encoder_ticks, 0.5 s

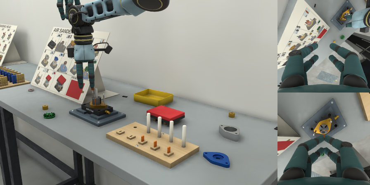R joints 63 14 -103 104 -121 79 42, 309 19 997, 1 0 -100, -58 -81 -1, 0, tips 19 -6 131, 19 8 130, -19 6 131, -19 -5 131. L joints 103 60 -101 129 -85 86 -72, 372 191 1212, 0 0 -100, -76 -65 0, 28, tips 18 22 131, 19 -22 131, -19 -22 131, -19 22 131. Torso joints 932. Base. Camera -238 -785 1258, 67 68 -29, 71 -70 -1
2770,2213,873,3234,669,2942,2520,0,19,-6,131,19,8,130,-19,6,131,-19,-5,131,3218,2735,900,3515,1079,3029,1229,28,18,22,131,19,-22,131,-19,-22,131,-19,22,131,932,0,0,2048

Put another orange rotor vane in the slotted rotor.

2763,2213,877,3225,674,2932,2515,0,19,4,125,19,-7,123,-19,-9,122,-19,9,122,3218,2735,900,3515,1079,3029,1229,28,19,22,130,19,-22,131,-19,-23,131,-19,23,131,932,0,0,2048
